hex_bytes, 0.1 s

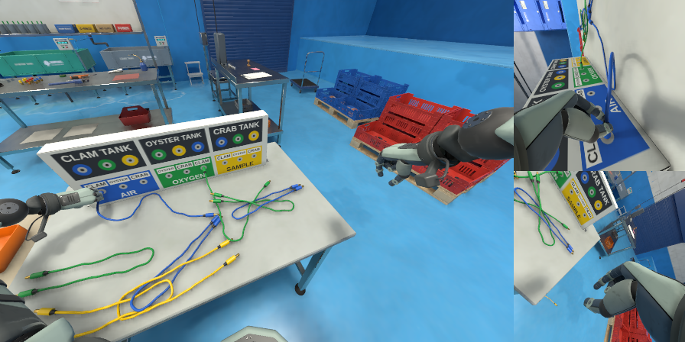R 322 293 307, 20 98 6, -32 1 95, 10, tips 13 23 105, 13 56 105, 5 37 63, -8 34 55. L -575 488 400, -22 71 67, -92 8 -38, 0, tips 13 -29 104, 15 -45 106, 6 -37 53, -9 -35 48. Base. Head 7 41. Camera 1369, 0 66 75, 100 0 0

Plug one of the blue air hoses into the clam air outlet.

800800800800800800E0F8008008008008008008008008008008008007ED7FE81380A7F87FAFEC8087D37E080982E7DF800800800800800800800800800800800
